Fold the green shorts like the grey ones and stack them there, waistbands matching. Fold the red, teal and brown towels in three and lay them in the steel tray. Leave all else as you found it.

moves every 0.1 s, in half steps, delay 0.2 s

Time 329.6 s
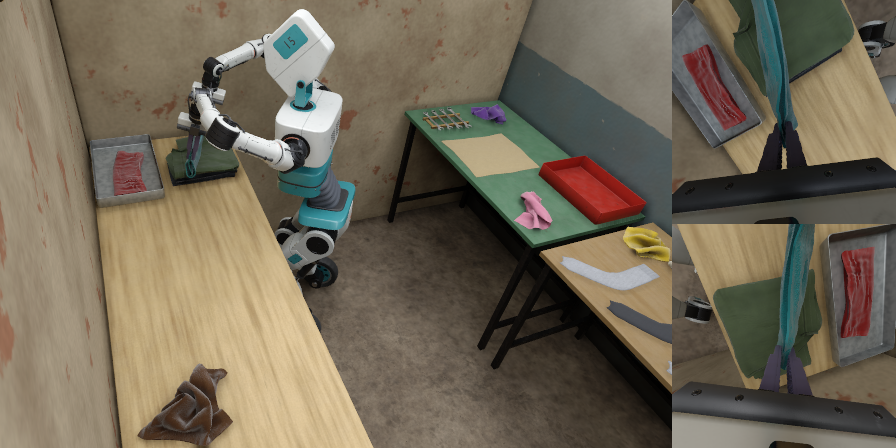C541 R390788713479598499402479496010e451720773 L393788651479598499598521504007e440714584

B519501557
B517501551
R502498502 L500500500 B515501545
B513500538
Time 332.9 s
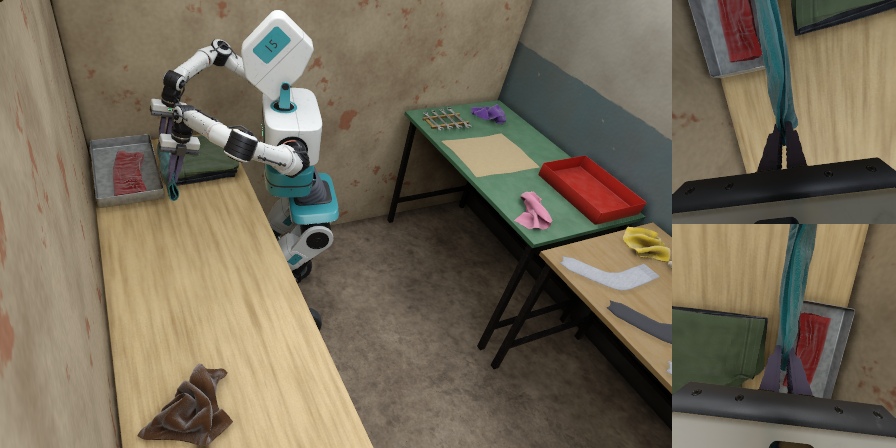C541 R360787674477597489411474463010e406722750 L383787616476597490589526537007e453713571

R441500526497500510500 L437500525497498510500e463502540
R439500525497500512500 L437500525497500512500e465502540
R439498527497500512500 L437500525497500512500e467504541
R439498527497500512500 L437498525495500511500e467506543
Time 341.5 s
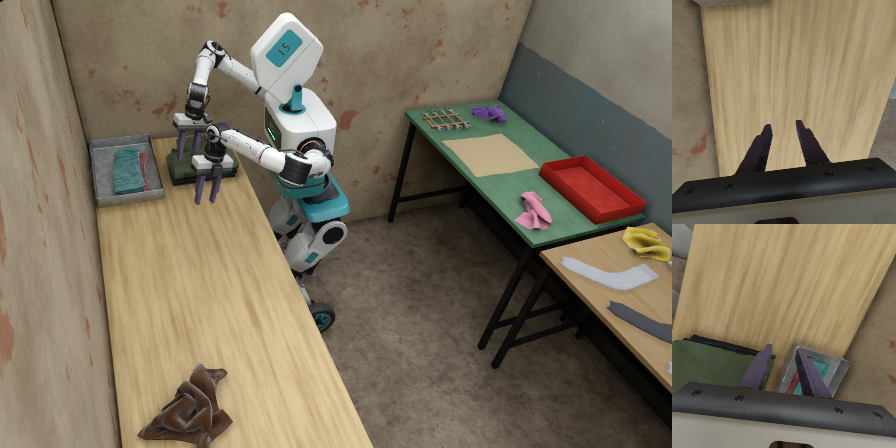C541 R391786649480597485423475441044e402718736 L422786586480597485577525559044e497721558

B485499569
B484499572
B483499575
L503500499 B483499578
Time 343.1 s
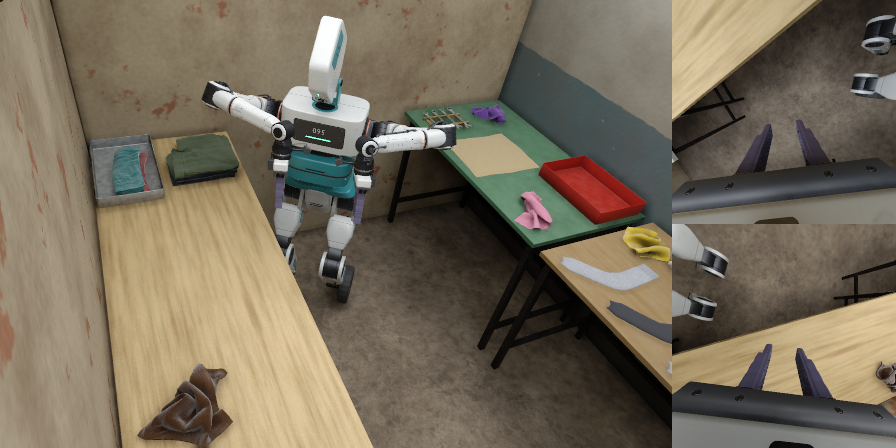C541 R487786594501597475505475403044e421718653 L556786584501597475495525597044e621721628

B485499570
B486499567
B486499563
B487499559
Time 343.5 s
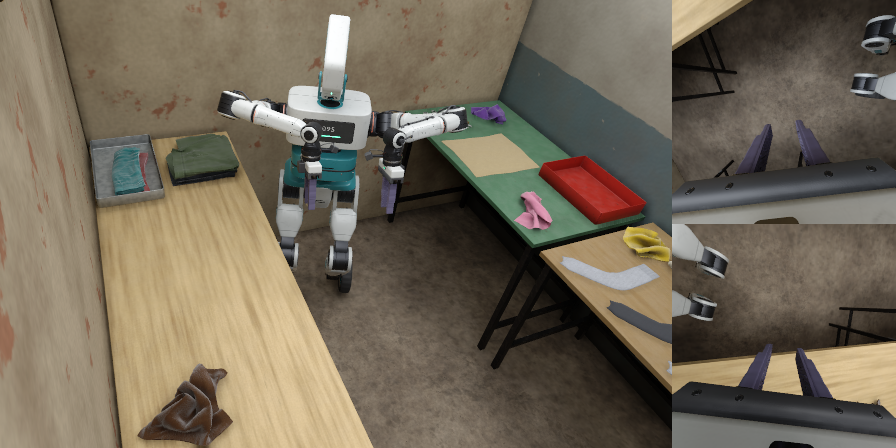C541 R514786596506597476527475407044e437718638 L583786602506597476473525593044e637721660

B488499555
B489500550
B490500545
B491500540
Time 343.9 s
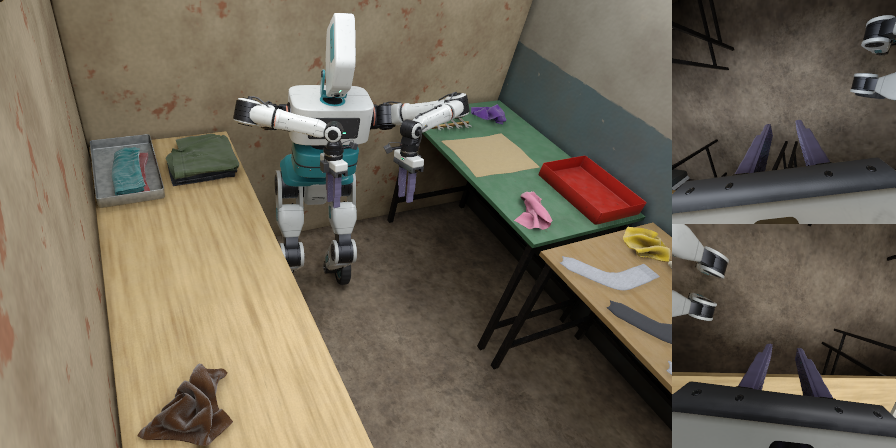C541 R534786602511597478543475413044e451718629 L602786620511597478457525587044e644721688

R498500500 L498500498 B493499535
B494500529
B495500523
L500500500 B496500517
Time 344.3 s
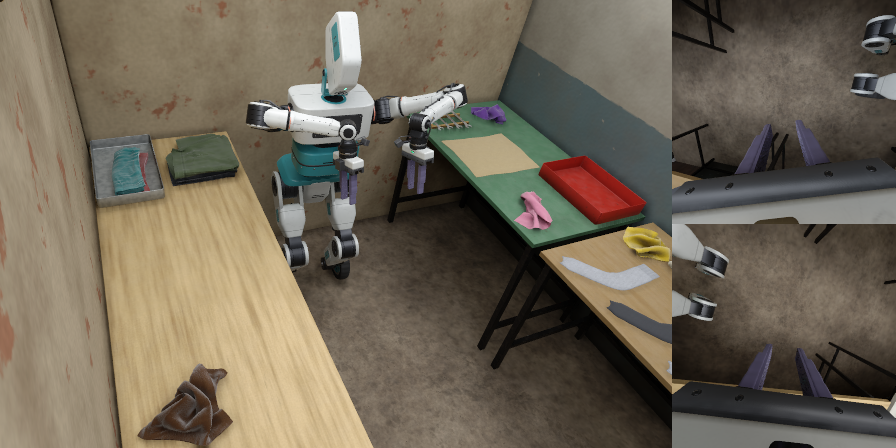C541 R546786607513597479552475418044e462718625 L611786633513597479448525582044e646721708

R498500499 L498500499 B497500511
R496500499500502500500 B499500505
R498500499 B502500501
B507500500
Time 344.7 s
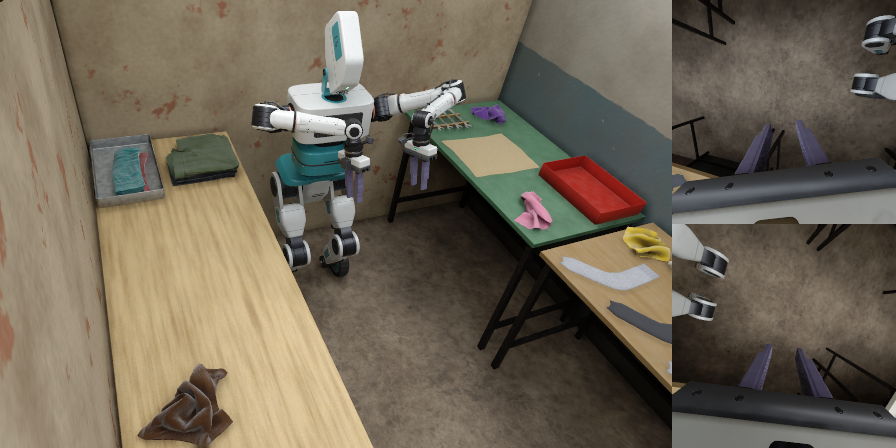C541 R551786611514597480557475421044e467718624 L615786640514597480443525579044e646721716

B514500500
B521500500
B527500500
B533500500
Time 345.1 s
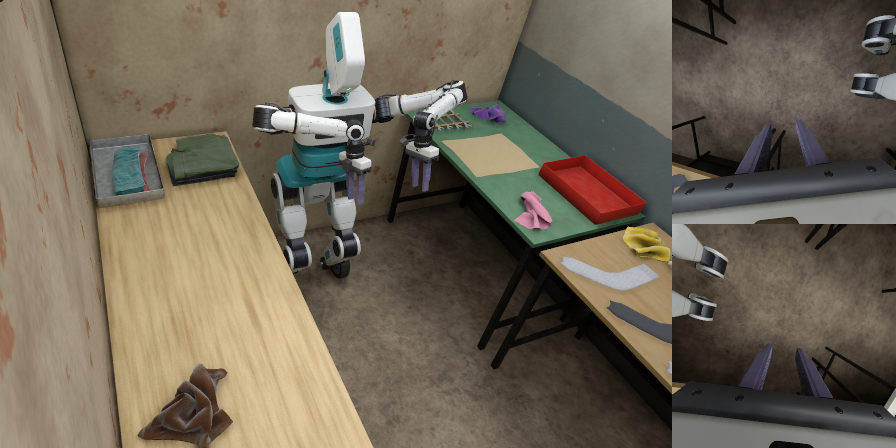C541 R553786607514597479556475421044e468718621 L617786636514597480443525579044e647721714

B538500500
B544500500
B549500500
B553500500
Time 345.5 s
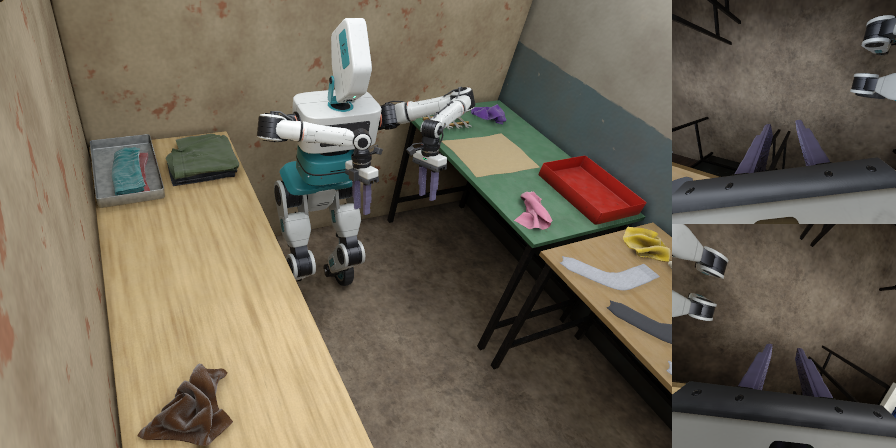C541 R559786592514597479556475421044e473718608 L622786621514597480443525579044e653721701

B557500500
B561500500
B565500500
B567500500
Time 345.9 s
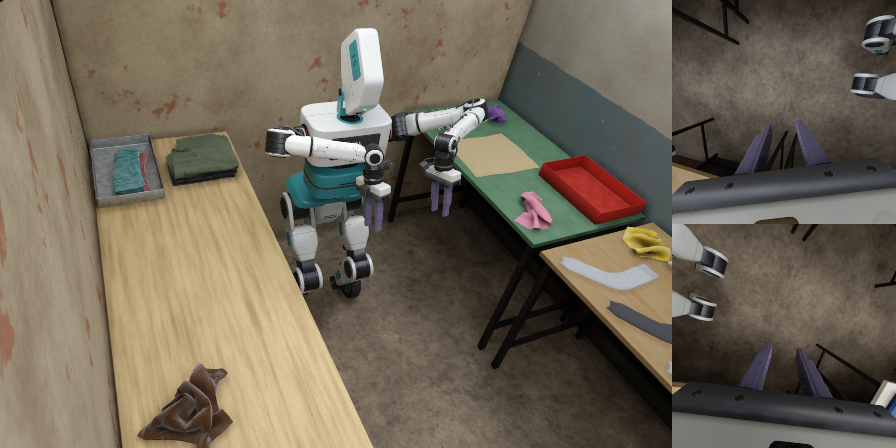C541 R568786570514597479556475421044e482718586 L632786599514597480443525579044e661721679

B569500500
B570500500
B571500500
B571500500
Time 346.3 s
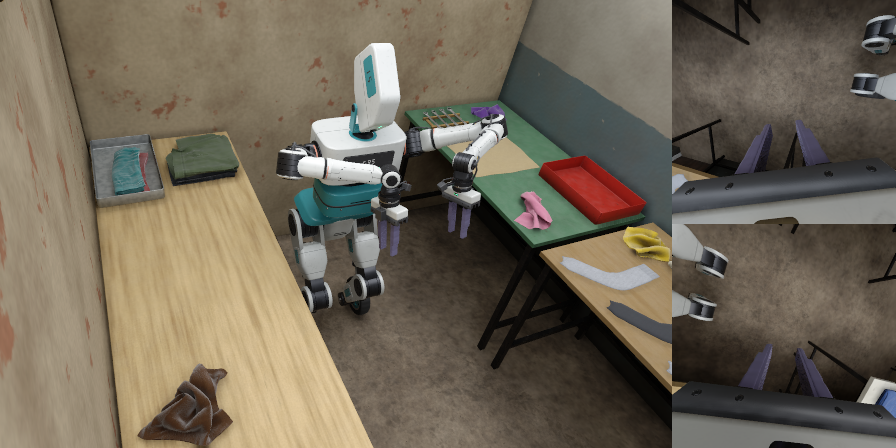C541 R579786542514597479556475421044e493718559 L643786571514597480443525579044e673721651

B571500499
B570500499
B568500500
B566500500
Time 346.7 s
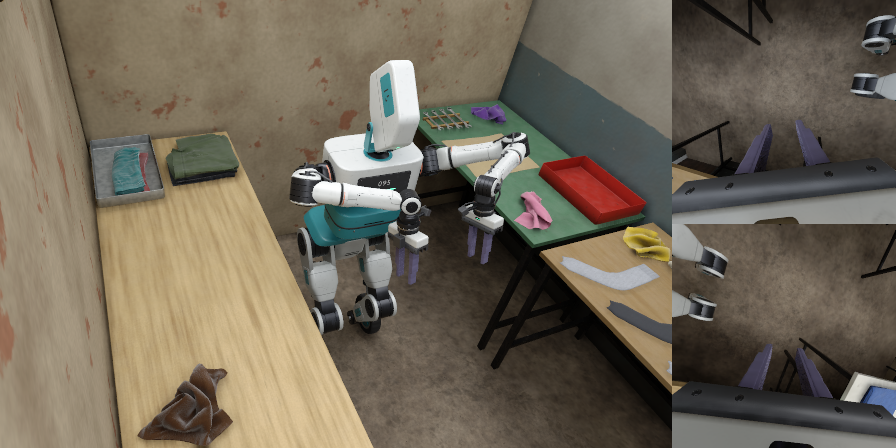C541 R591786512514597479556475421044e505718529 L655786541514597480444525579044e685721622

B564500500
B560500500
B556500500
B552500500
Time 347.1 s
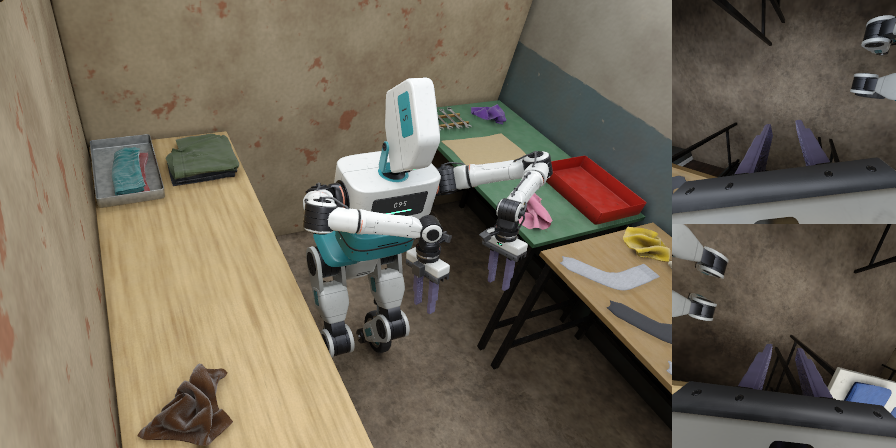C541 R602786485514597480556475421044e517718502 L666786514514597480444525579044e696721594

B548500500
B542500500
B537500500
B531500500
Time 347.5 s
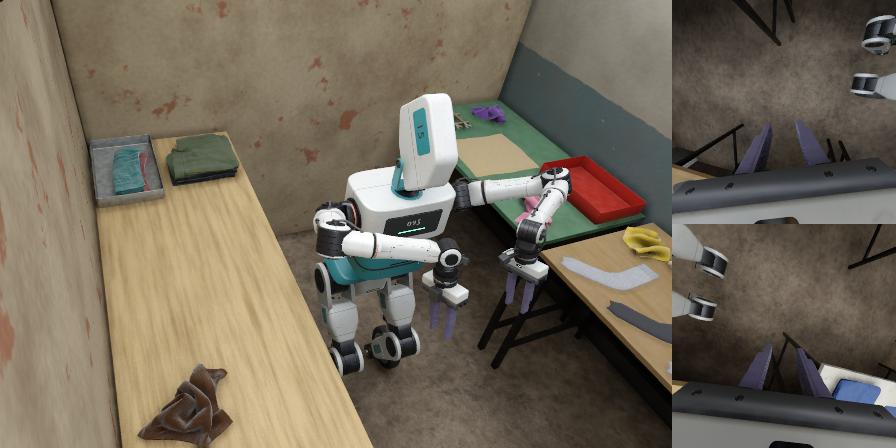C541 R611786464514597480556475421044e525718480 L675787493514597480444525579044e705721572

B525500500
B518500500
B512500500
B506500500
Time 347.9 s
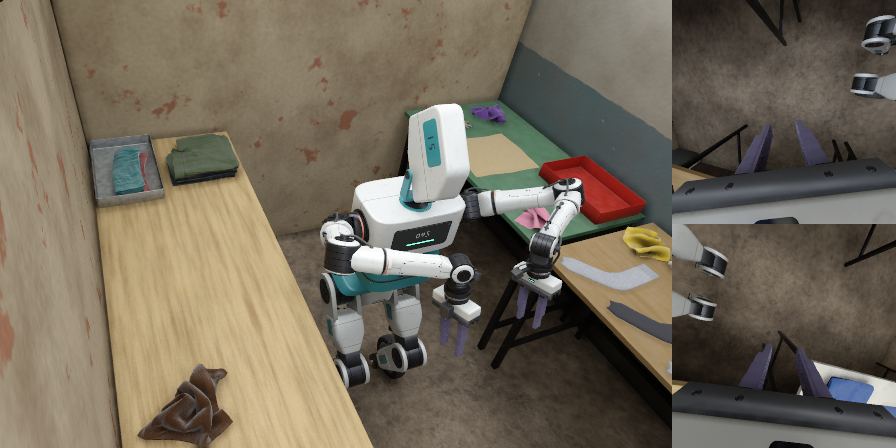C541 R616786452514597480556475421044e531718467 L680787481514597480444525579044e710721559

B502500497
B501500492
B503500486
B506500478
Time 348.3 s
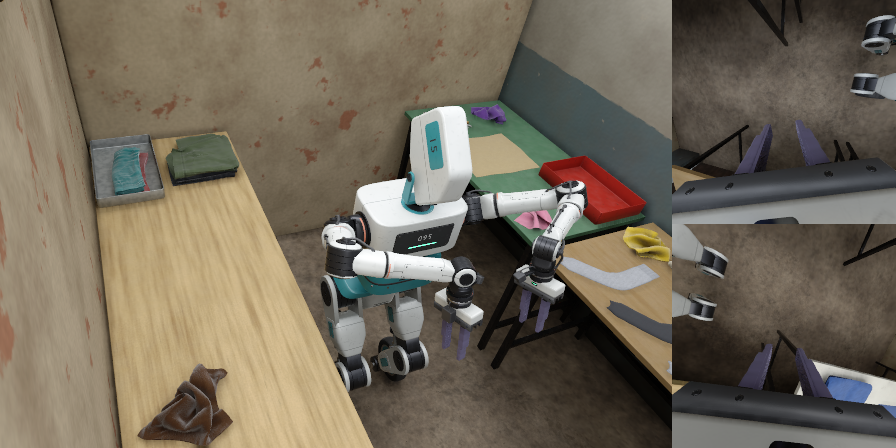C541 R616786450514597479555475421044e532718464 L680786479514597480444525579044e712721556

L499500497500502500500 B507500471
B509500465
R498500499 B510499459
B511499453
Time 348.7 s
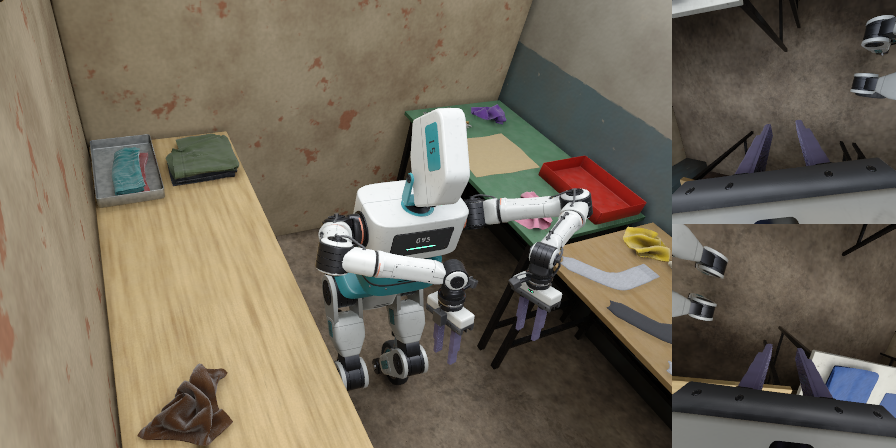C541 R608786446512597478549475417044e526718465 L674786469512597479451525583044e711721546

B513499447
B514500442
L500500498 B515500437
B516499433
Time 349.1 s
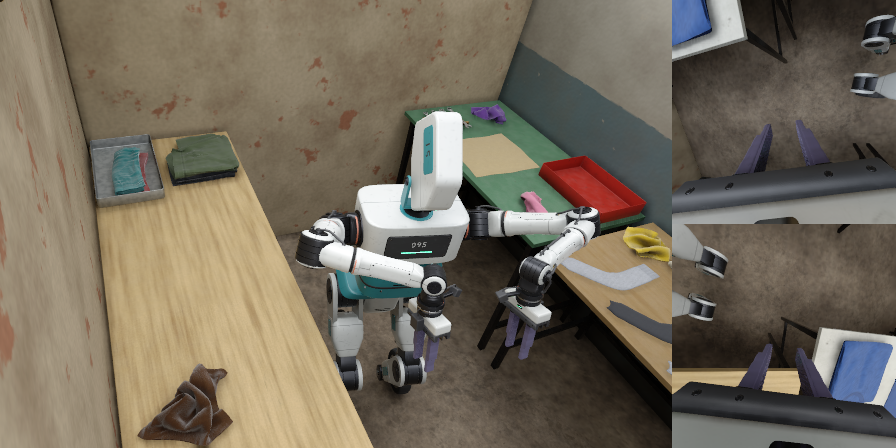C541 R591786439509597477536475410044e514718470 L660786452509597477464525590044e709721523

R498500500 L498500500 B517498429
R498500500 B517498426
B518499423
B519499420
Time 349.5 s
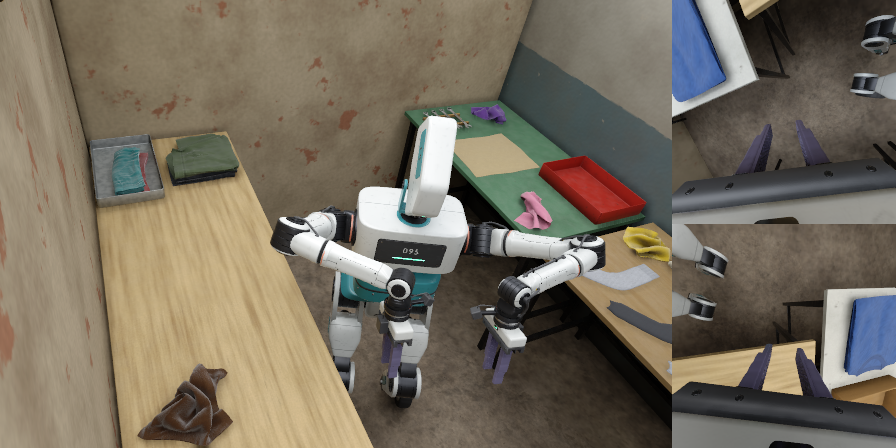C541 R566786433504597475516475405044e498718480 L636786432504597476484525596044e700721492

R500500500 B519499419
B519498418
B520498418
B520499418
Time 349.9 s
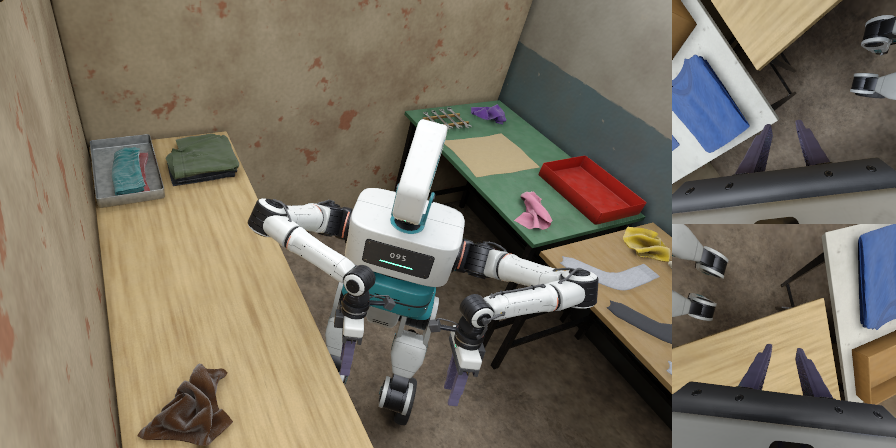C541 R537786434498597475492475403044e482718496 L604786415498597476508525597044e681721458

B519499419
L500500500 B519499420
B518498422
B518498424
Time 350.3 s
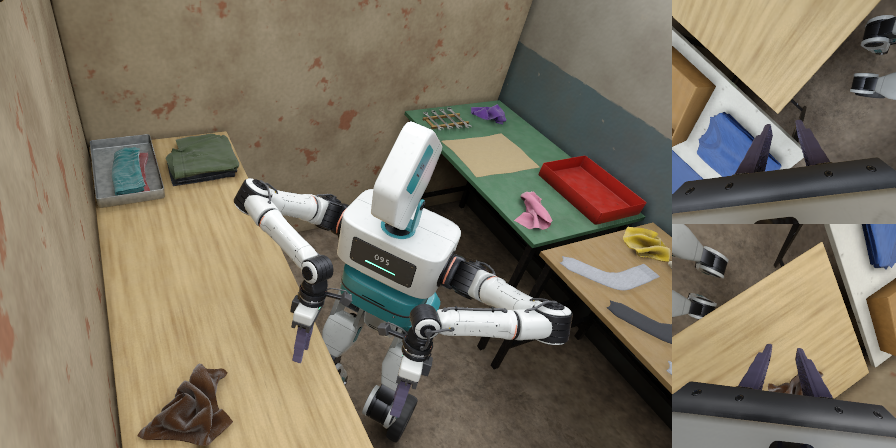C541 R508786442492597477468475408044e470718516 L568786407492597477532525592044e653721429

B517499427
B516499431
B515499435
B514499440
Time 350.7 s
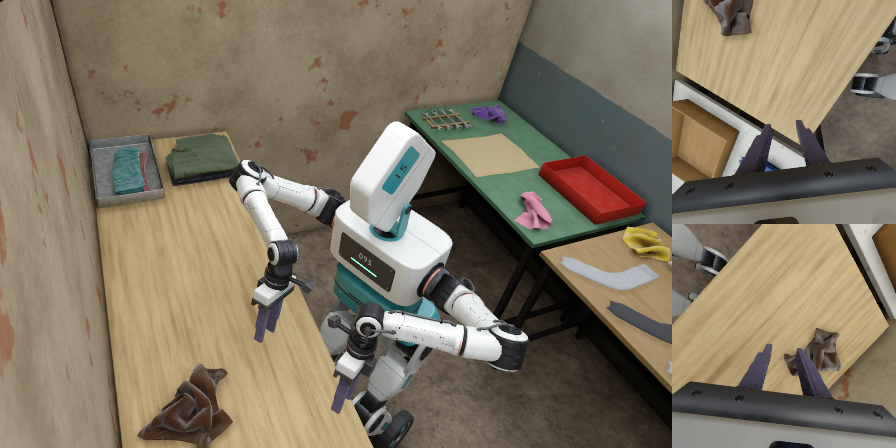C541 R486786454487597479450475417044e464718536 L538786407487597479550525583044e621721409

B513500445
B512500451
B511500456
R501500498 B509499462
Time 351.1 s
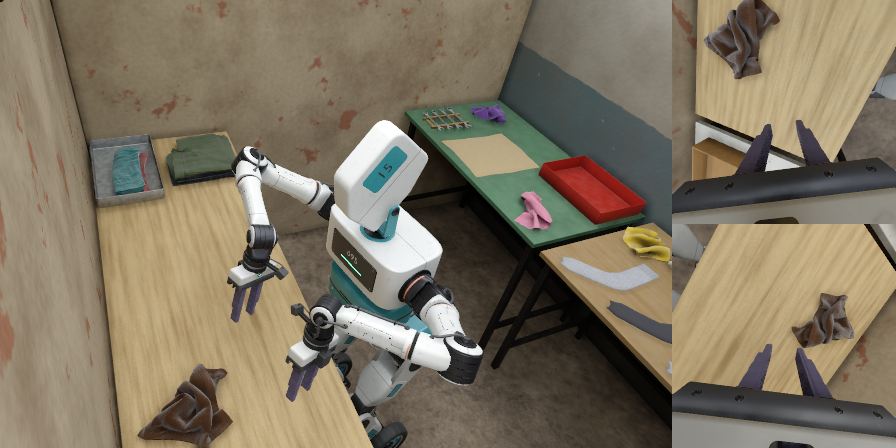C541 R467786470483597482434475429044e463718554 L509786413483597482566525571044e593721399

L503500499 B507499468
B506500475
B504500482
R501500498 L501500498 B503500489
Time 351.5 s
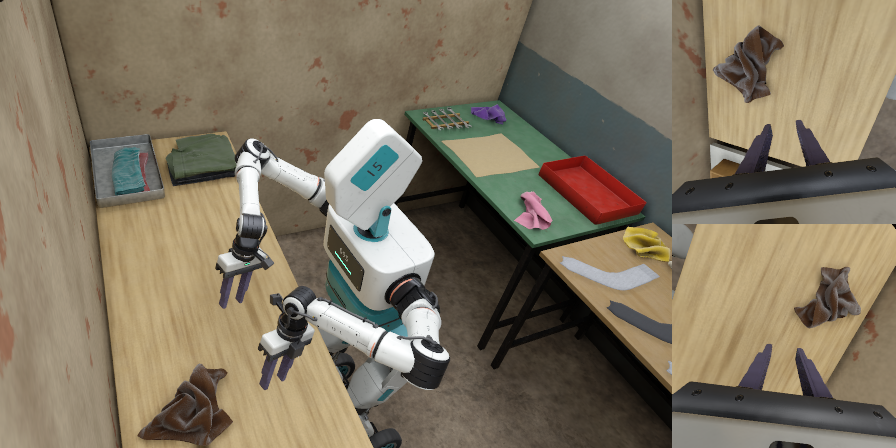C541 R459786480481597484427475437044e464718564 L494786419481597484574525563044e575721395

hold
hold
hold
hold
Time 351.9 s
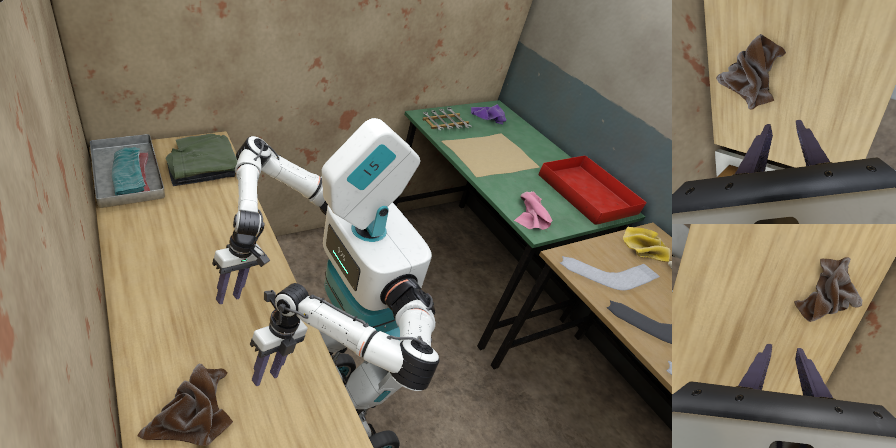C541 R457786482480597485425475439044e464718568 L490786421481597484575525561044e569721395

hold
R502506490501504498500
R503512477501510498500
R504522465502516496500
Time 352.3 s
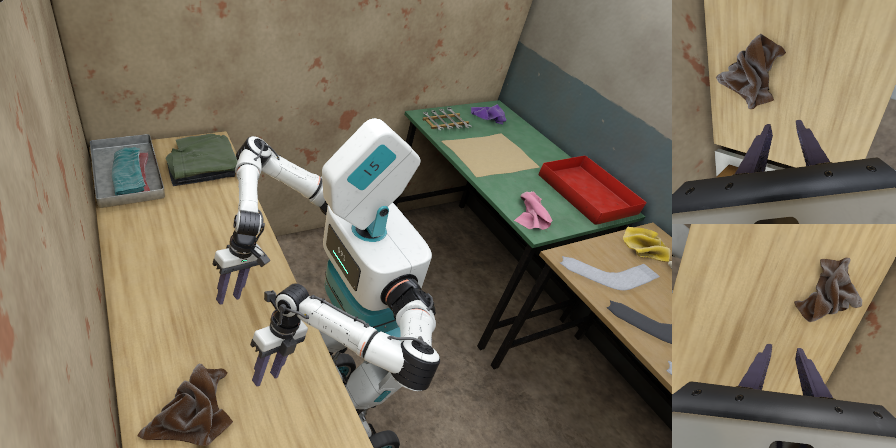C541 R457786482480597485425475439044e464718567 L490786421481597485575525561044e569721395

R505532452502520494500
R507542442503524493500
R508550436503528493500
R505558437502528494500
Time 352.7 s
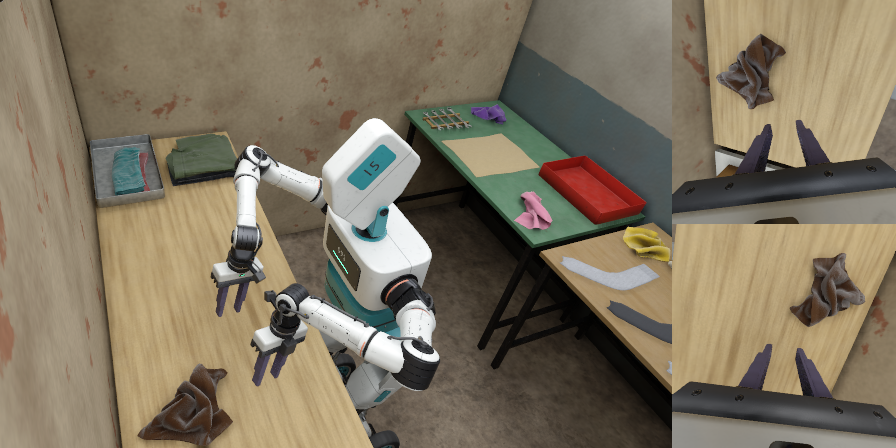C541 R458792473483598489416479449044e465719557 L490786421481597484575525561044e569721395

R503562442502526494500
R500566448500524496500
R500570454499520497500
R499568462501516498500
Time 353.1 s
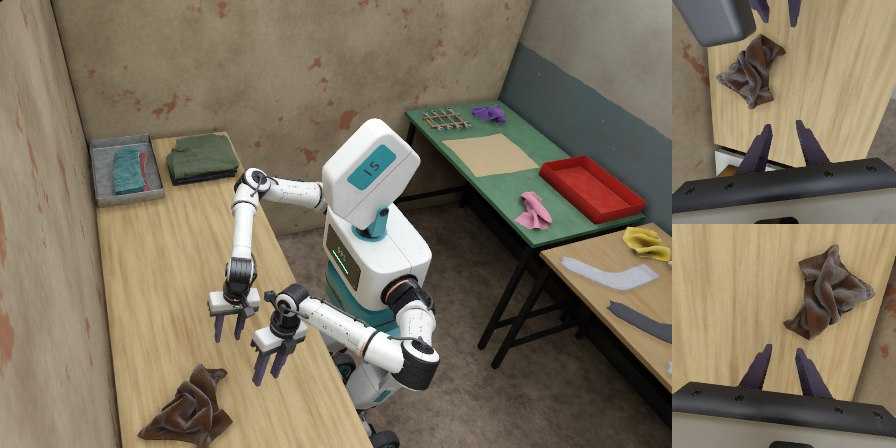C541 R459805460486599495407486467044e467726539 L490786420481597484575525561044e569721395

R497562471501514498500
R497548481500510500500
R498532488498506499500
R498516495
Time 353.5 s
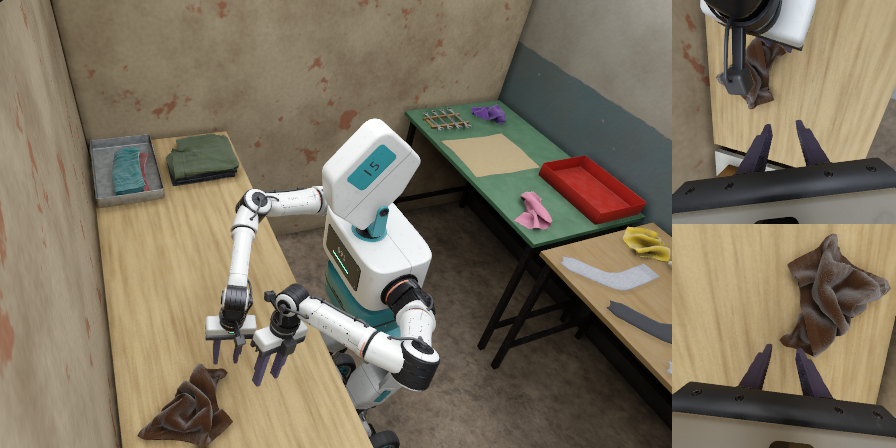C541 R459820452488599498403488479044e469736528 L490786420481597484575525561044e569721395

hold
hold
R500498500
hold
hold
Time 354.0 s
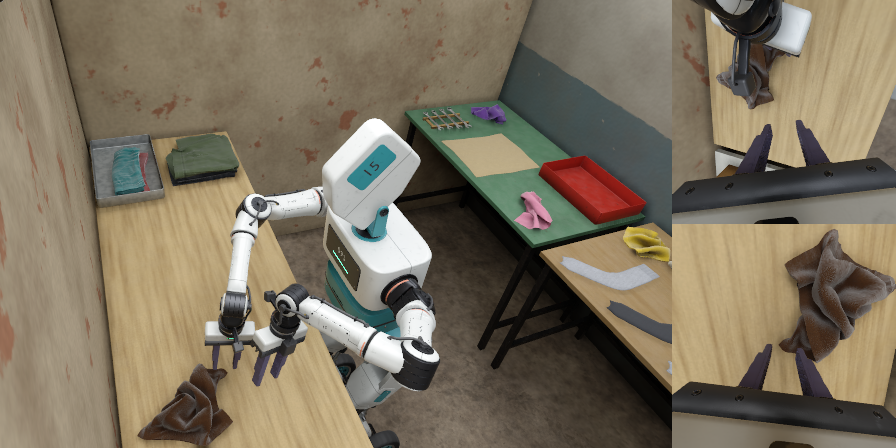C541 R459823451488599498403488481044e469739526 L490786421481597485575525561044e569721395

R500506500
R498514499
R499524497
R499532497
R498534499
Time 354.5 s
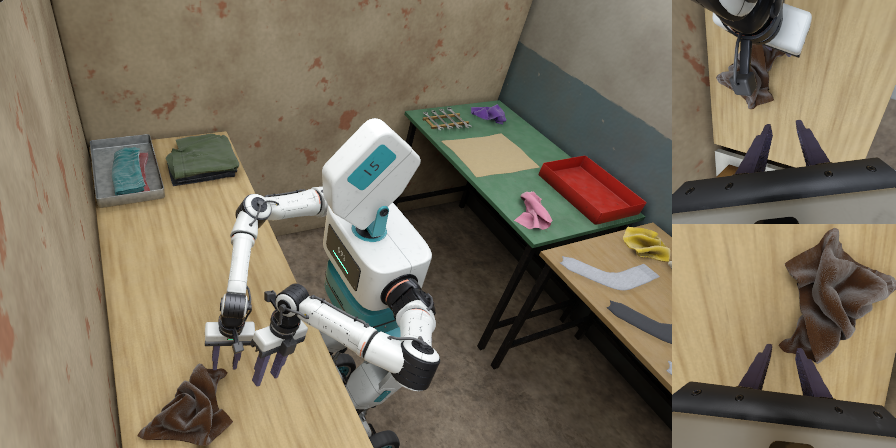C541 R458824451488599497403488481044e469740526 L490786421481597485575525561044e569721395

R496532498e502514490
R497526497e504510491
R499518497
hold
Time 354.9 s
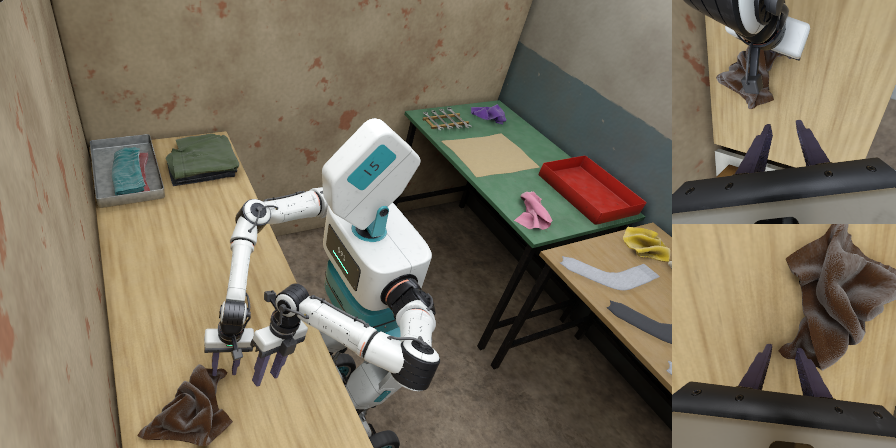C541 R458831451488599498403488481044e469744524 L490786421481597485575525561044e569721395

R500506500
hold
hold
R500506500500500500492
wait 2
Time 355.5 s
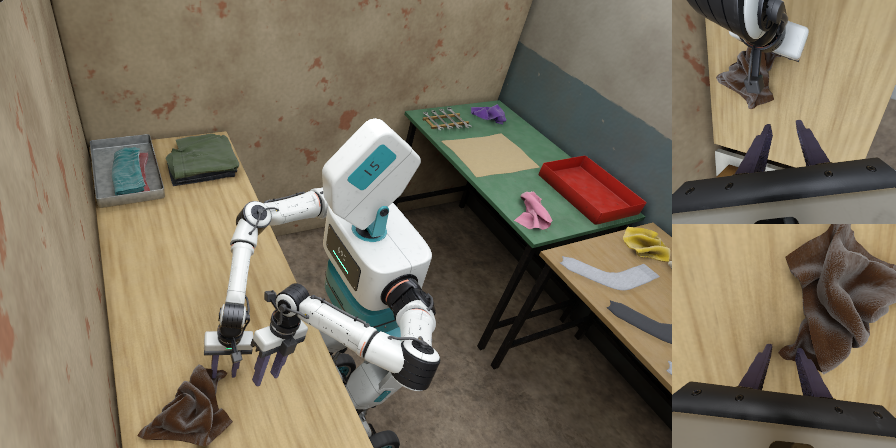C541 R458833450488599498403488481044e470745524 L490786421481597484575525561044e569722395

hold
R497506501501500503490
R496506500
R492504499500500500492
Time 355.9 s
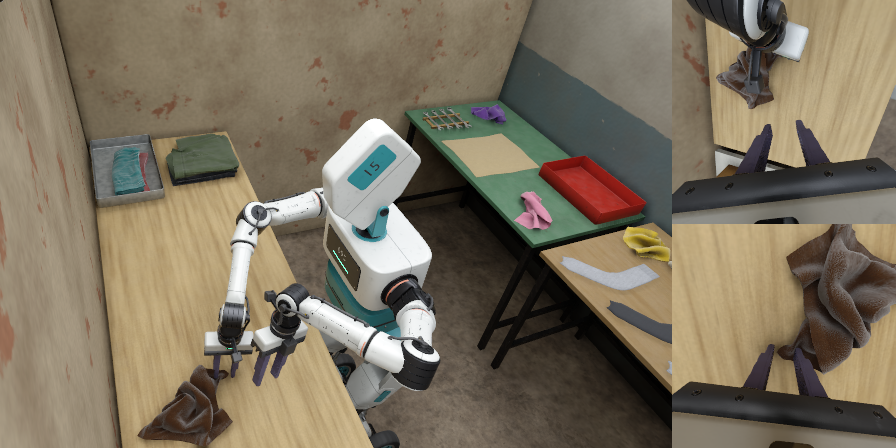C541 R458833450489599498402488481036e470745524 L490786421481597484575525561044e569722395

R490504498
R490504498500500500492
R490504498
R492504499500500500493
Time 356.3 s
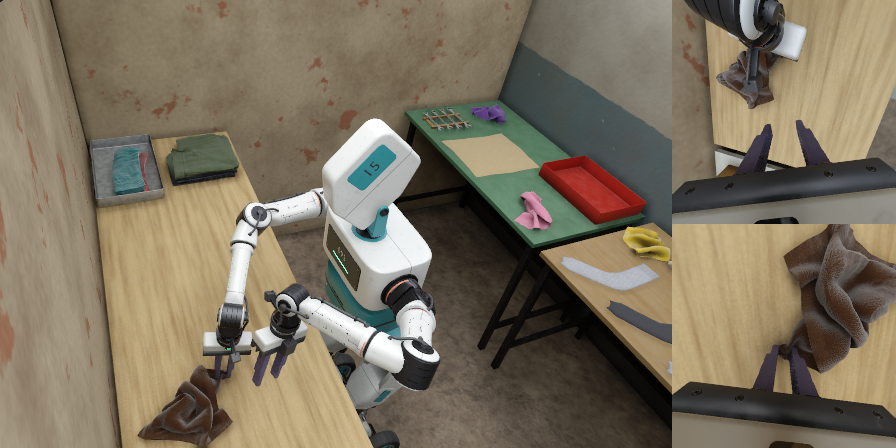C541 R457833450488599498403488481021e470745523 L490786421481597485575525561044e569722395

R489504500500500500493
R491506501
R489506500
R489506500
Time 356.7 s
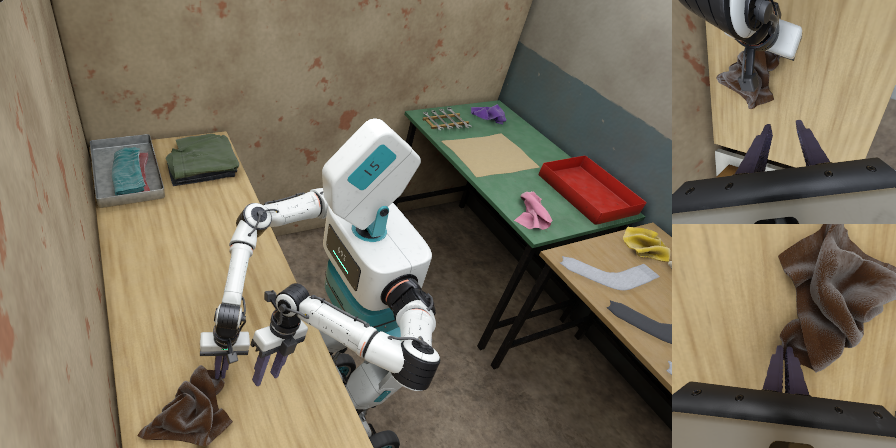C541 R455833449488599498403488481005e470746523 L490786421481597484575525561044e569721395

hold
hold
R497506501
hold
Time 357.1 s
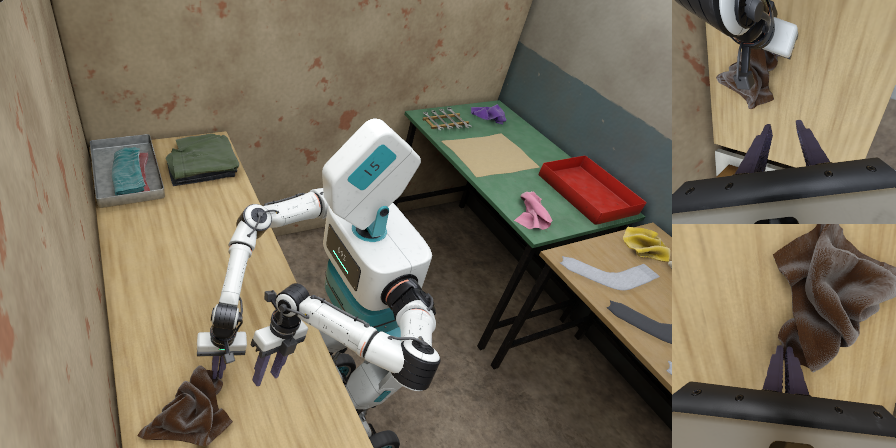C541 R453833449488599497403488481005e470747523 L490786421481597484575525561044e569722395

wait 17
R499492502
R500476504499500502500
R504454506498502504500
R507434505496504505500
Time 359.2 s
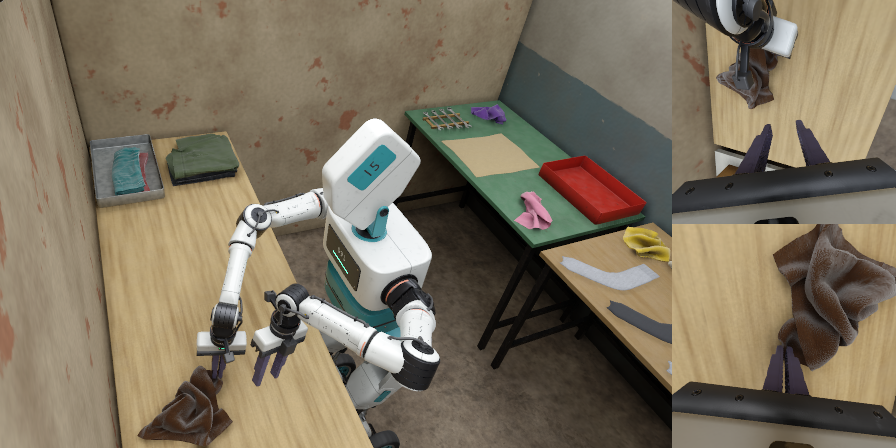C541 R453832449488599498403488481005e470746523 L490786420481597485575525561044e569722395

R508422506496506505500 L502498501502502501500
R506416511497506503500 L502494501507502503500
R508414512497508503500 L504488502515506504500
R507416514497510503500 L507484505523510508500
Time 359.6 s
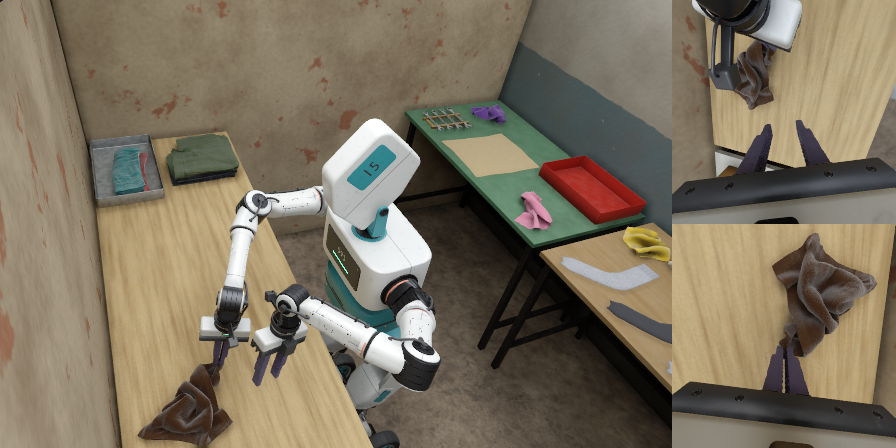C541 R454817451484599495403484485005e469737527 L490786421480597486576524561044e569722394

R508416517497510503500 L506482507525510508500
R507414520497512503500 L506482507525510508500
R507414520495514502500e513448530 L505484509523510508500
R506414522495514502500 L504484511523508508500
